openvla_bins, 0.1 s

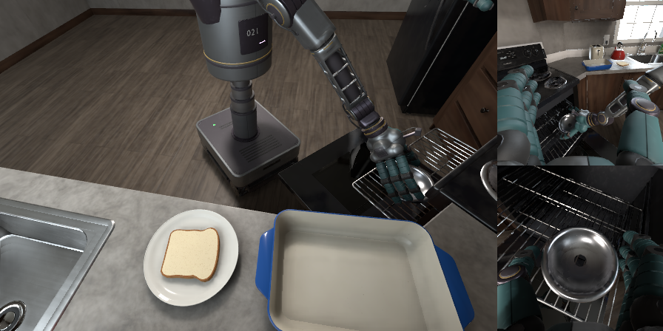R 638 47 911, 65 75 14, -56 59 -59, 193, tips 0 -112 232, 37 109 235, 0 109 235, -37 116 235. L 562 -502 665, -26 81 -53, -96 -15 25, 202, tips 0 120 232, 37 -117 234, 0 -117 234, -37 -117 234. Camera 1424, -6 -62 -78

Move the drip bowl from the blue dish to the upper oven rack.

126 125 127 128 128 128 255 128 128 129 128 130 129 128 130 129 128 128 128 128 128 128 128 128 128 255 128 128 128 128 128 128 128 128 128 128 128 128
